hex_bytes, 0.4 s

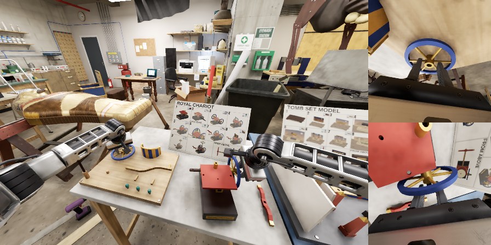R 230 414 339, 2 92 39, 3 -39 92, 26. L -338 459 516, -22 91 36, -85 0 -52, 38. Base. Camera 490, 0 49 87, 100 0 0

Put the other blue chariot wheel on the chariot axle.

8007FD808800800800FFF8027FE803800800800FFF800800800
